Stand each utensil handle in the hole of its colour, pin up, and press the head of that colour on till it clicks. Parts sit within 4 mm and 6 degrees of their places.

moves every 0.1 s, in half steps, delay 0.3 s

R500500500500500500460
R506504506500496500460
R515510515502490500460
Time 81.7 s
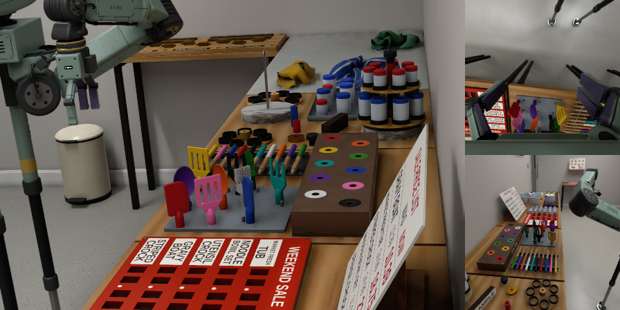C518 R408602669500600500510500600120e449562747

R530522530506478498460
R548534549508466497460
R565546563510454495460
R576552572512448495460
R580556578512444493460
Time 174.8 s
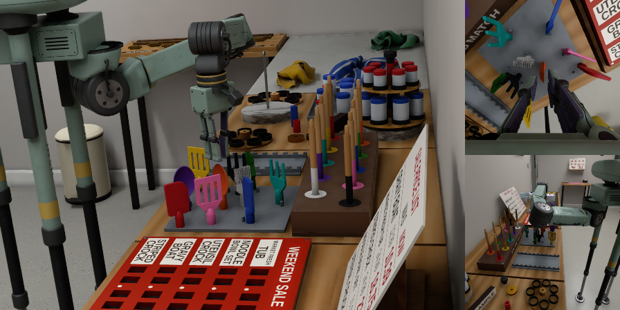C518 R482623652500600500426500433020e494576741

R500560500
R500558500
R500544500
R500528500
R500512500
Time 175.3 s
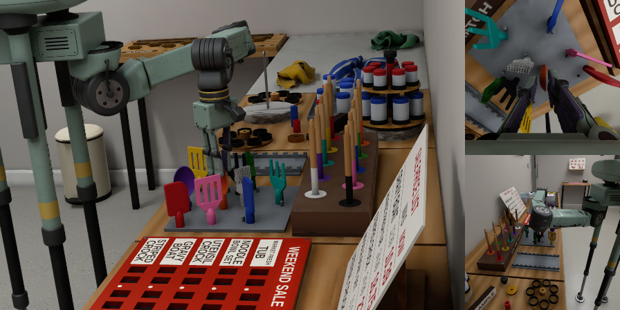C518 R483635652500600500425500434020e495582742

hold
hold
R500500500500500500480
hold
hold
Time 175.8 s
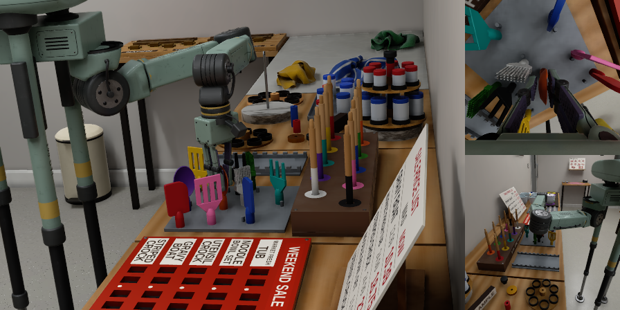C518 R483640652500600500425500434020e495584742

hold
hold
hold
hold
hold
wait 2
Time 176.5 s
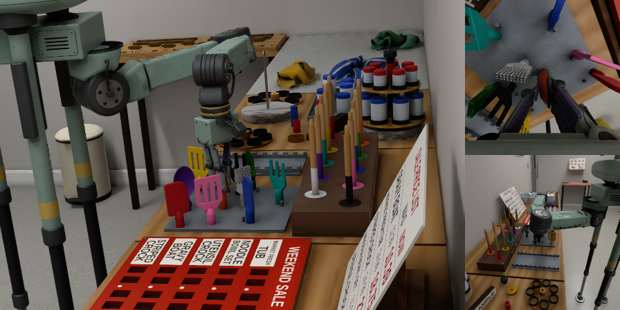C518 R483640652500600500425500434011e495584742

R500486500
R500466500
R500434500
R502410502500502500500e494462498
R515392513500512500500e485448507
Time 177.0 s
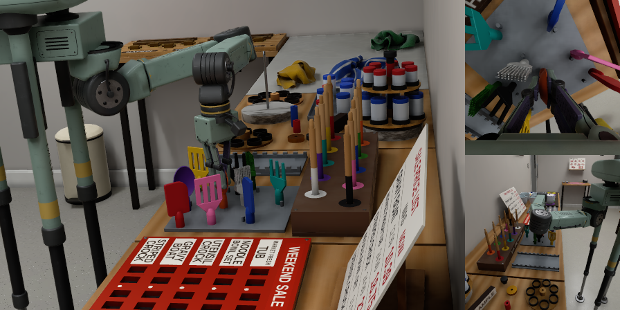C518 R483637652500600500425500434010e495582742

R532390526500522500500e471436520
R555398542500526500500e466448533
R574414553502528502500e463454537
R587430564502530502500e467472537
R596440569502530500500e466470533
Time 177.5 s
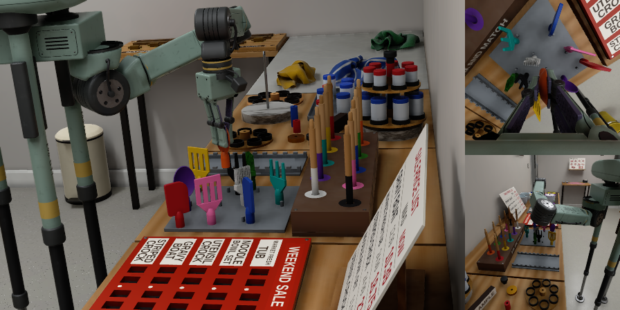C518 R489611657500600499417500444010e490570746

R596452571500530500500e470478528
R600456573500530500500e481488519
R600462573500530500500e483482511
R602466574502528498500e486480505
R604468576502530498500e496488496
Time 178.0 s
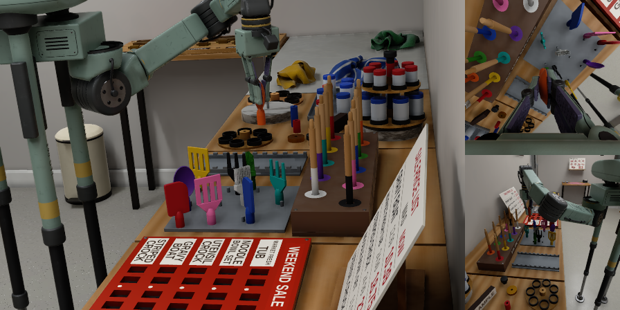C518 R513596673498600499406498467010e482564753

R602470574502530498500
R604472574502530500500e510492479
R602474574502528498500e508478473
R604476574502528498500e515480463
R604480574500528498500
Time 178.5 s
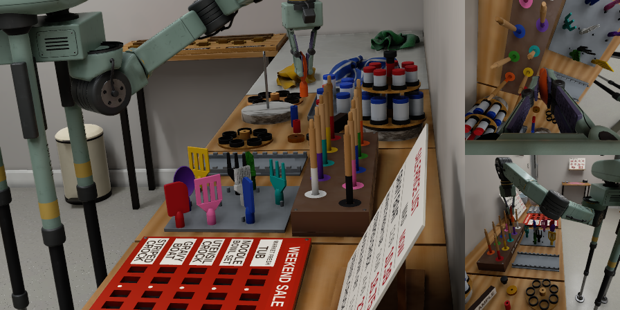C518 R539587692497600500400497493010e482561752

R598488571500528498500
R587494564502524498500
R559506542504516498500
R534516522504510498500
R515516509
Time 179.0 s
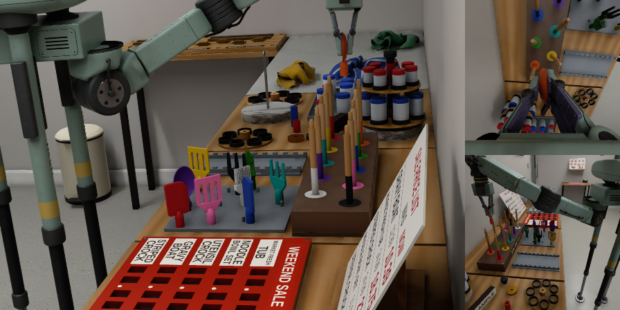C518 R564583710497600499401497517010e488559739

hold
hold
hold
R502504498
R502508498
R502512498
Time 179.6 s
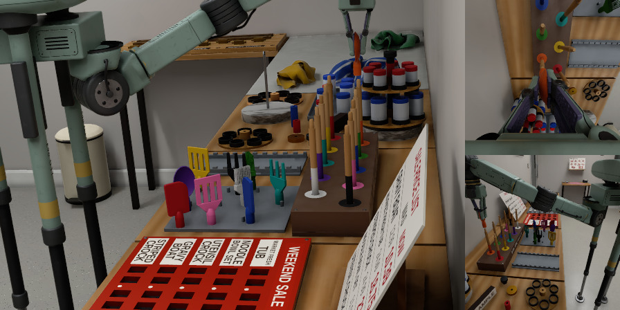C518 R568585713498600501402498521010e490560736

R502512498
R500512500498500502500
R500512500
R500512500
R500512500
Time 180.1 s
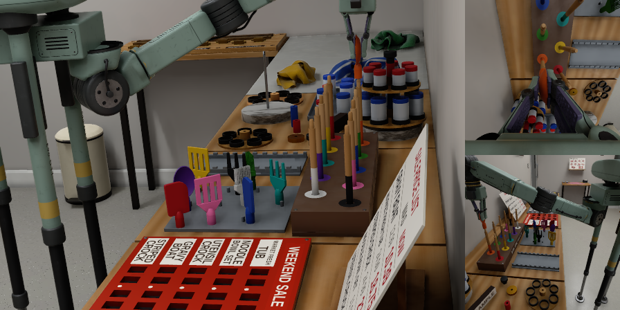C518 R569587712498600501402498521010e490561737

R500512500
R500514500
R500514500
R500514500
R500514500
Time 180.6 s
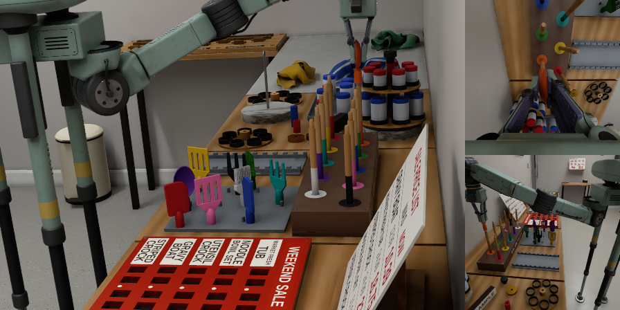C518 R569589712497600500402497521010e491562738

R502518500
R502522500
R502522500
R502524502
R502528502
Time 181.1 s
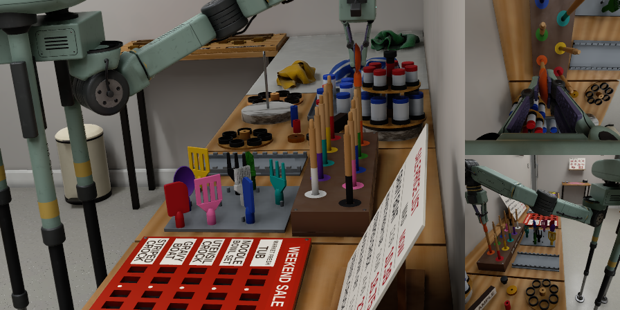C518 R569592712498600500402498521010e490563739

R502502500
R504502500500500502500
hold
hold
hold
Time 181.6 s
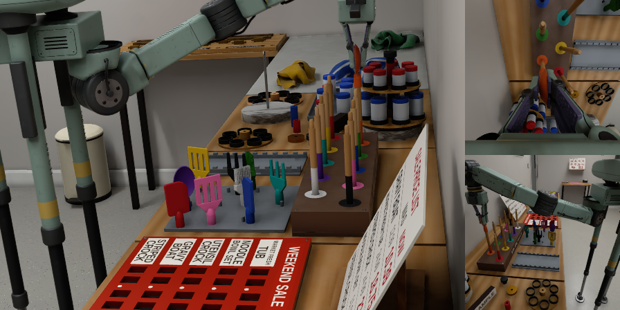C518 R569592712498600500402498521010e490563739

hold
R500502500500500500518
hold
hold
R500500500
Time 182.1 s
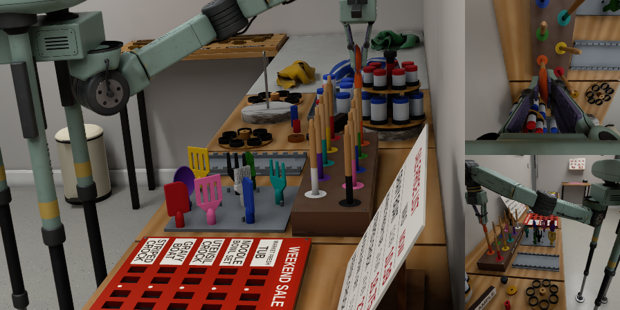C518 R569592712498600500402498521011e490563739

hold
hold
R500494500
R500480500
R500456500
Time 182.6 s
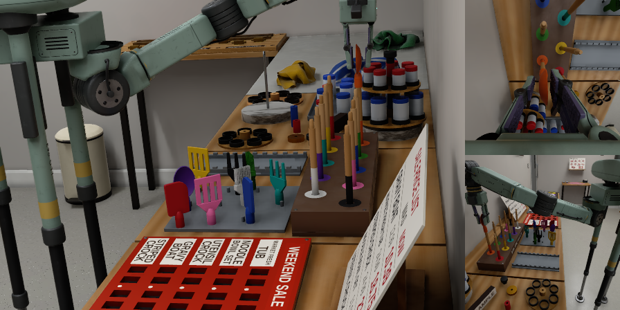C518 R569592712498600500402498521029e490563740

R500426500
R490412501500502500500e492444450
R472422504500506500500e475440482
R452450502500510500500e460452529
R437486487500512500500
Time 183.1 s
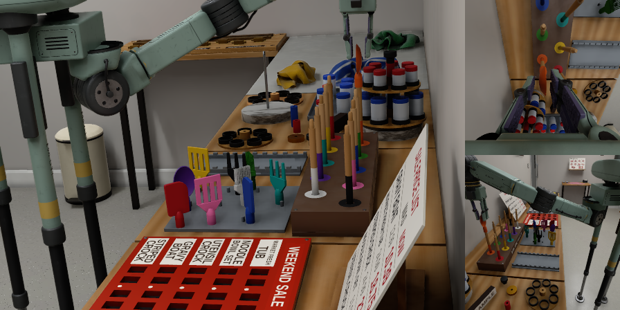C518 R569581712498600500402498521029e490556732

R423518466500516500500
R412538445500518500500
R404544431498522500500
R404546425498522502500
R404546423498522502500
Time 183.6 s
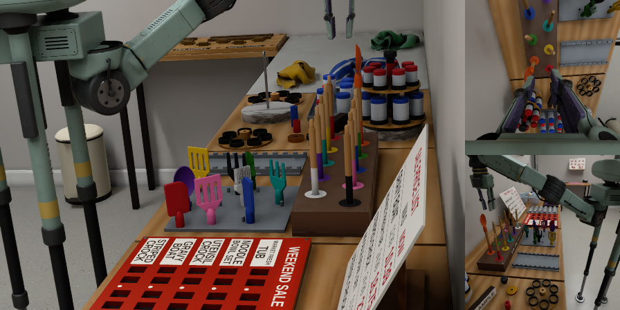C518 R554575708499600501405498531029e479549746

R406548421498522502500
R408546423496522500490
R406548419496522500500e513536515
R408546421498522500500e522536504
R410548419498522502500
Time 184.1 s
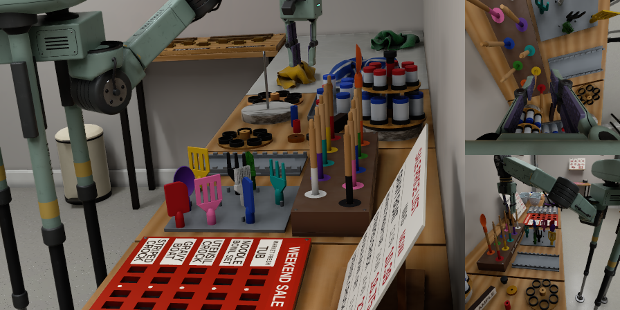C518 R529587690499600501413499549029e473551756

R408548419498522502500
R410548421498522500500
R410548421498522500500e538522467
R407548417498524502500e553534454
R410546419498522502500e550526444
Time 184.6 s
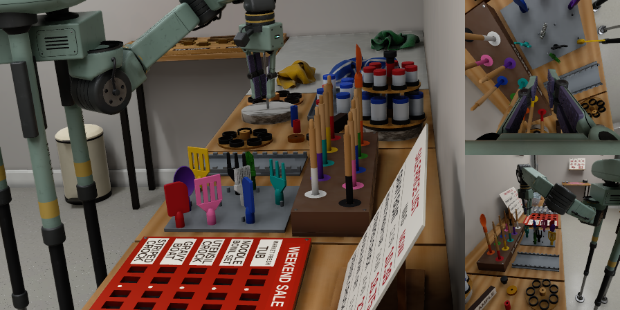C518 R506599671499600501424499565019e478556754

R410546421498522500500
R412546420498522500500e548520424
R412546420498522500500e555534410
R414546420498522500500
R416542426498520500500
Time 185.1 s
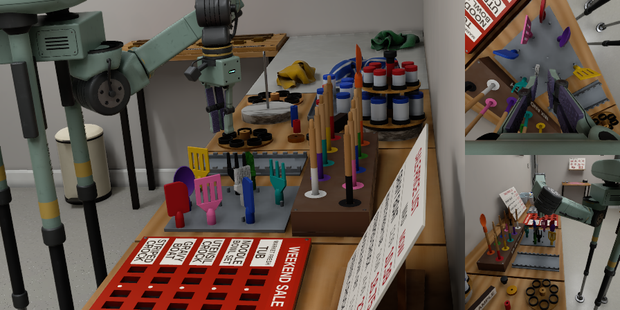C518 R482611651500600501438499578019e490560738

R433534441498516500500
R453524457498510502500
R474514476498506502500
hold
hold
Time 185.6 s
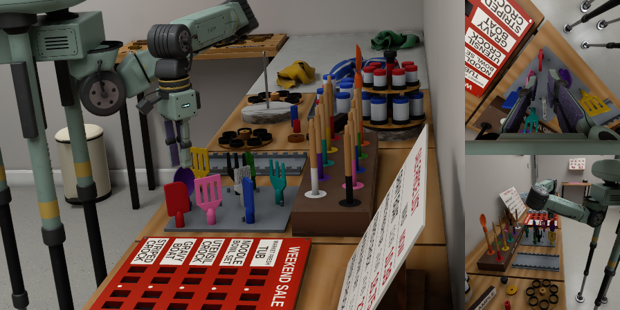C518 R462622634500600500452500588019e497563716

hold
hold
R500510500
R498522500
R498542500
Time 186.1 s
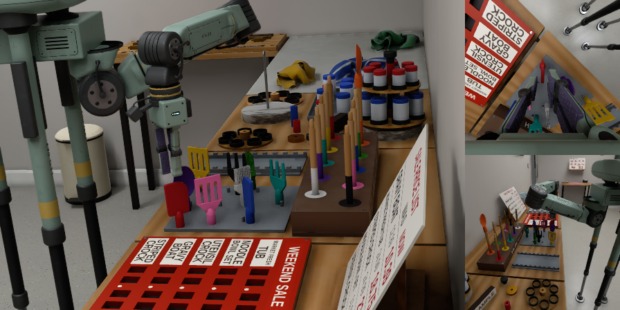C518 R459623632499600500453500588019e497563714

R500558500
R502570500
R500566500
R498552500
R500532500
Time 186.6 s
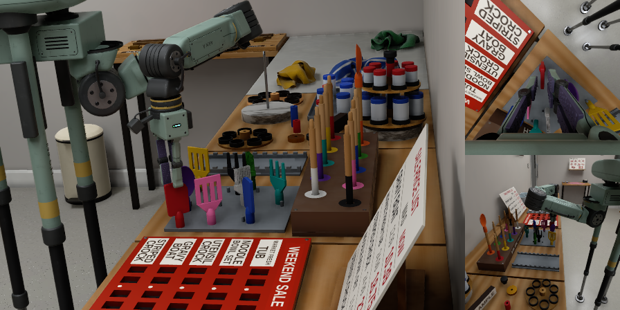C518 R459632632499600500453500588019e499568713

R500514500
hold
hold
R500500500500500498481
hold
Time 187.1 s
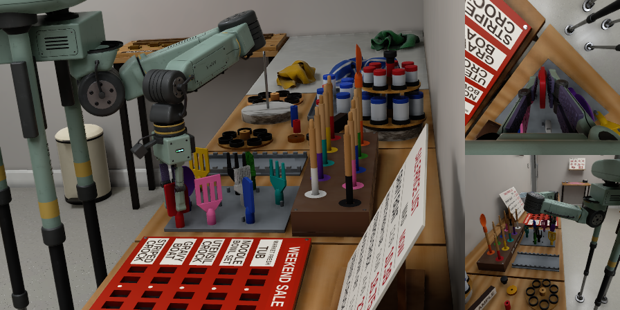C518 R459642632499600500453500588019e500571712

hold
hold
hold
hold
hold
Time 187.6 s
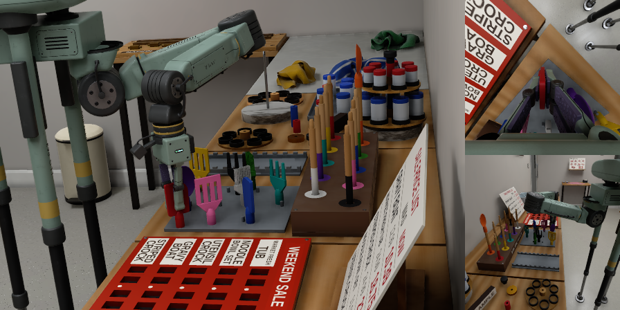C518 R459642632500600500453500588007e500570712

hold
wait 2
R500484500
R502466502500498500500
R515438515500492500500
R529420532500486502500
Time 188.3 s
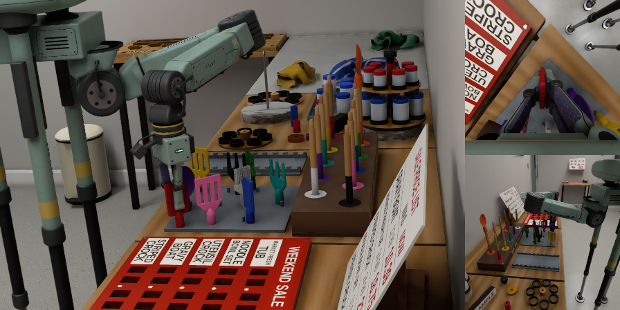C518 R459642632500600500453500588006e500570712

R550414554500480502500
R568422571502478500500
R577432584502478500500
R581440588502478500500
R583446592502476500500
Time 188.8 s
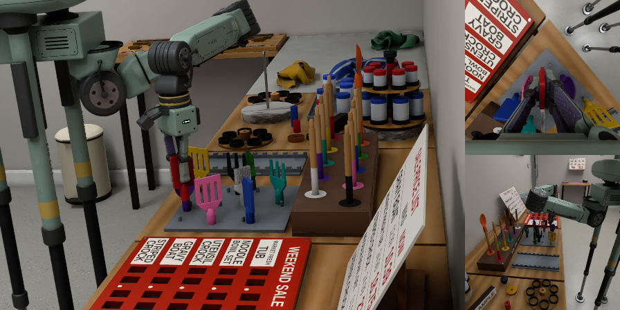C518 R467625639500600499444501583006e495564729

R585450594502476500500
R585454594502476500500
R587456594502476500500
R587458594502476500500
R589460595502478500500
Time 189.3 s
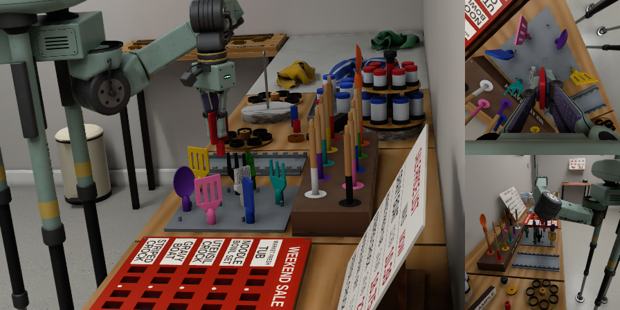C518 R488610661499600499429500570006e484565753

R588462596502478500500e461490537
R589462595502476498500e454468530
R588462596502476498500e459466521
R588462596502478498500
R588464596502478500500
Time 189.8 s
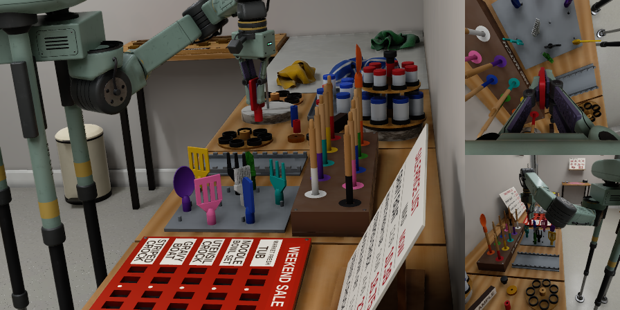C518 R510599685499600500416499554006e473564764

R590466597502476500500
R589468595502476498500
R589470595502476498500
R585476592502478498500
R576484582502480498500
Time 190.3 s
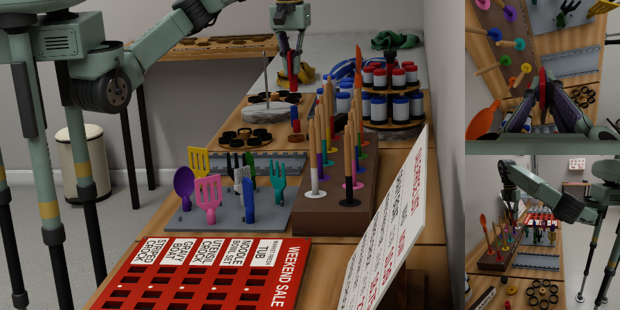C518 R533590709498600499407499536006e471560765

R555500558502488498500
R531512534502494498500
R513512513
R504506504502498500500
hold
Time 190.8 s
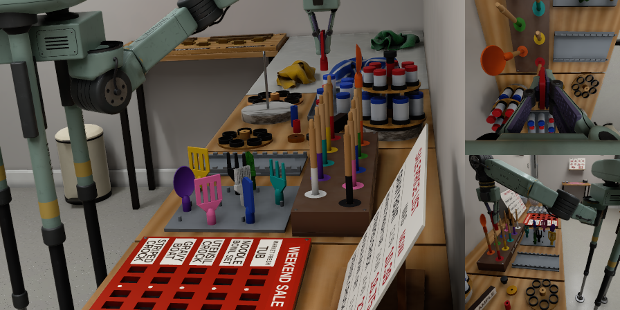C518 R551586727499600499402499522006e475560760

hold
hold
R500504500
R502508500
R502512500
R502512498
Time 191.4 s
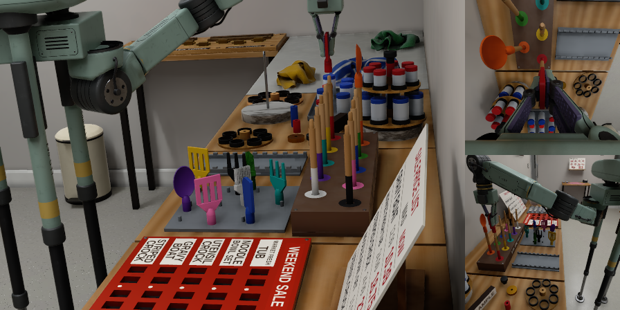C518 R552587728499600500402499520006e475560760

R500512498
R500512500
R500512502
R500512500
R500512500
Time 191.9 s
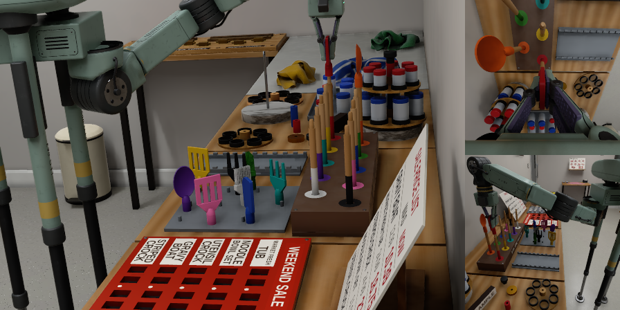C518 R552590728499600500402499521006e475562761

R500514500
R500516500500500502500
R500514500
R500516500
R502520500
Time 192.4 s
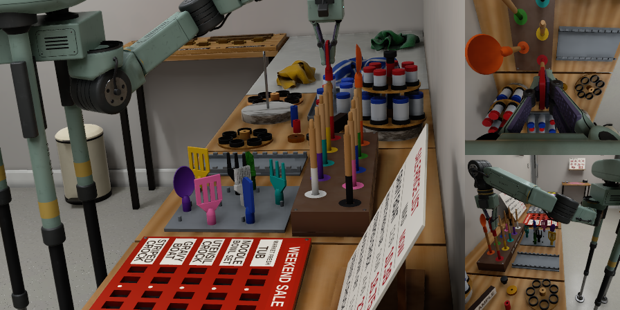C518 R552593728499600500402499521006e475563762

R502522500
R502522500
R500526500
R502502500500500500500
hold
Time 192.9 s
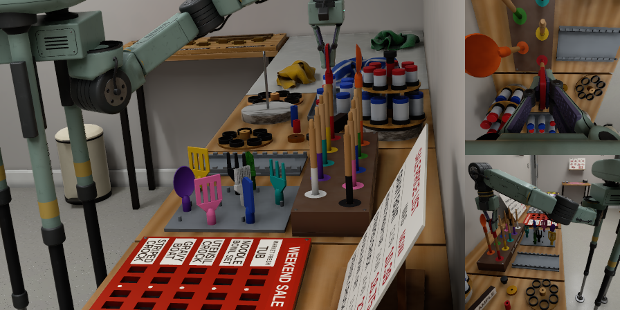C518 R552594728499600500402499521006e475564763

hold
hold
hold
hold
R500502500500500502518
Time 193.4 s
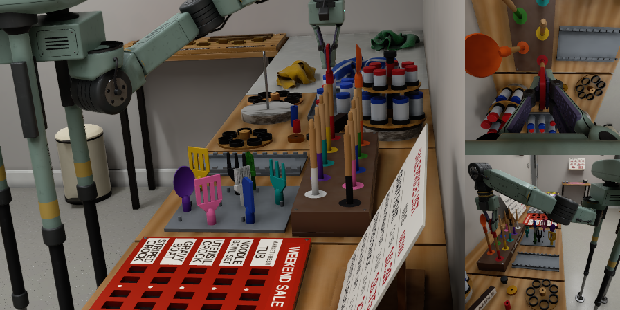C518 R552594728500600501402499521006e475564763

hold
hold
hold
hold
hold
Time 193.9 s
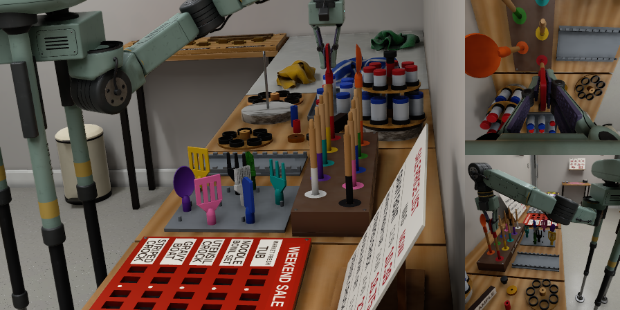C518 R552595728499600501402499521018e475564762

R500498500
R500486500
R500468500
R500440500
R498418500
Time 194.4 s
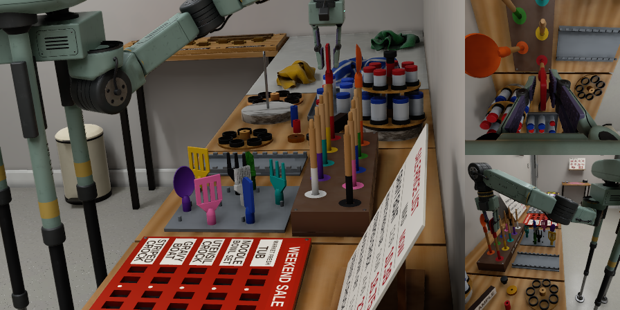C518 R552594728499600501402499521024e475563762

R484414503500498500500
R470428502500494500500
R456464495500492500500e467472515
R450500478500492500500
R444528448500490500500
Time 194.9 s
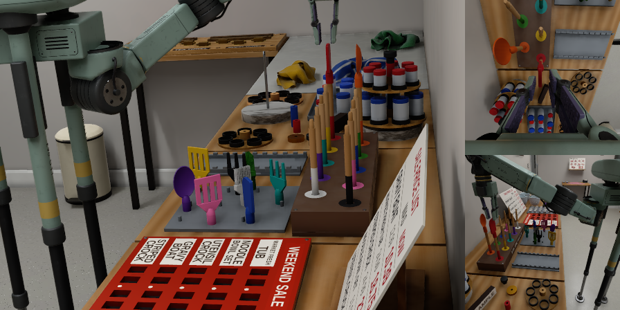C518 R549576729499600500402499519024e474554757

R446542420500488500500
R444550400500486500500
R448550396498484502500
R450552395498484502500
R452552393498484500495
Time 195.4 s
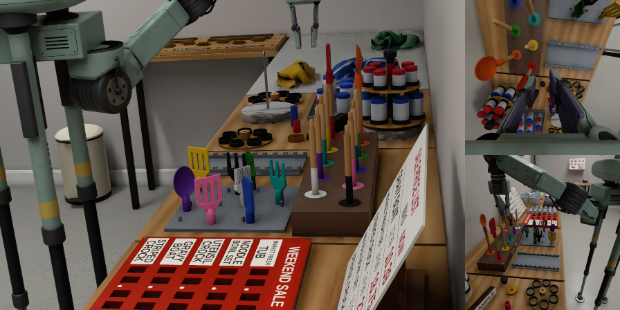C518 R536581714500600501400500509024e468553763

R452552391498486500500
R452550391498486500500e532510475
R452552391498486500500e546522468
R454552393498484500500e545518462
R456552393498484500500e555528454
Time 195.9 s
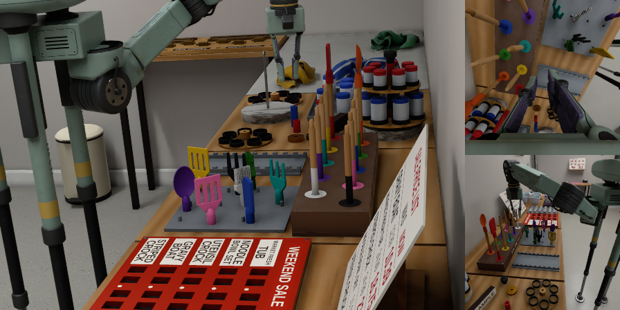C518 R522594688499600501400499496019e472554759

R456550393498486500500e556528446
R456552391498486500500e551518438
R456550395498486500500e551520430
R456548395498484500500e554532424
R458550393498484500500
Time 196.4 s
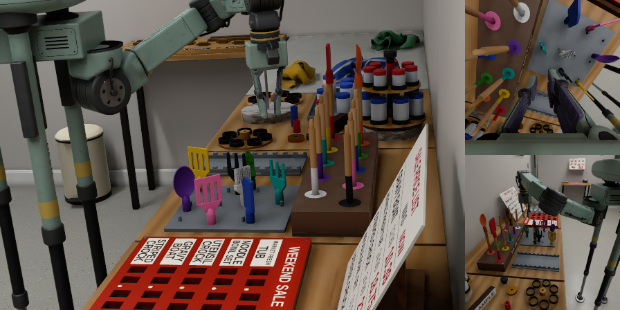C518 R510608660499600500402499483019e485559746

R460548401500486500500
R463542413498488500500
R473530436498492500500
R485518461498496500500
R495508482498498500500
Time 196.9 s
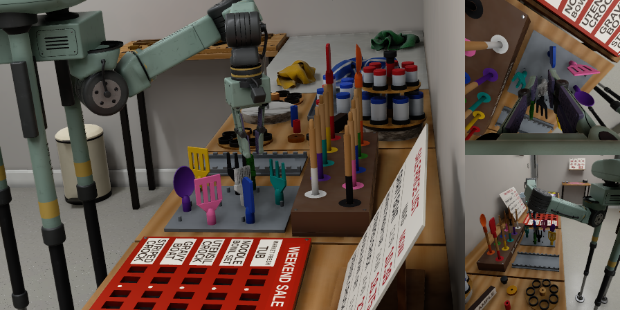C518 R499620635499600500405499470019e495563725

hold
R500500500
hold
R500502500
R502510500
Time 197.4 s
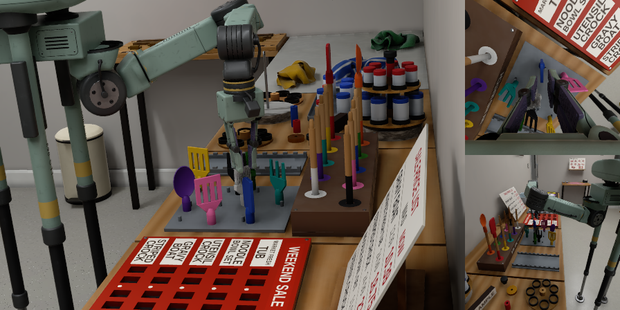C518 R496622630499600499405499468019e497564721

R502520500
R502542498500498498500
R500560498
R500572500
R500568500
R500554500
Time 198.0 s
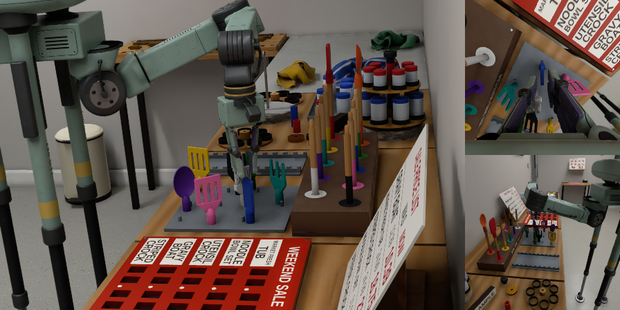C518 R497628630500600499405499467019e498567720

R498534500500500500500
R498514500
hold
hold
R500500502500500500481
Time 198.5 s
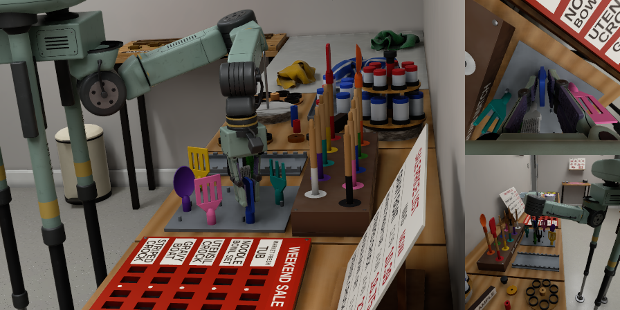C518 R496642629500600500406499467019e499572720

hold
R502500500
hold
hold
hold
hold
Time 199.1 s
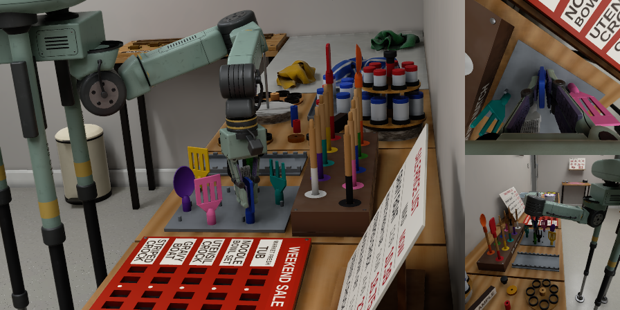C518 R497642630500600499406500467007e499572720

hold
hold
hold
R500486500
R500468500
R502436502500506500500
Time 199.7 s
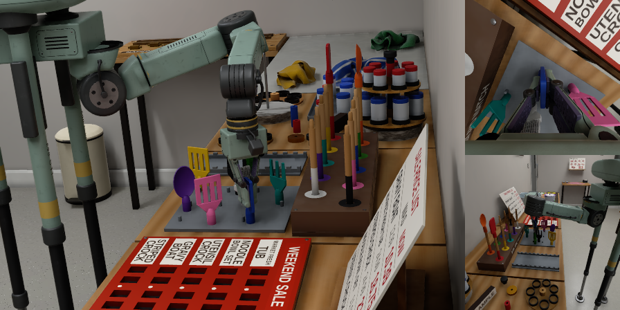C518 R497642630500600499406500467006e499572720

R504410504500512500500
R515392509502516500500
R525382514502518500500
R542384525500520502500
R555392534500520502500
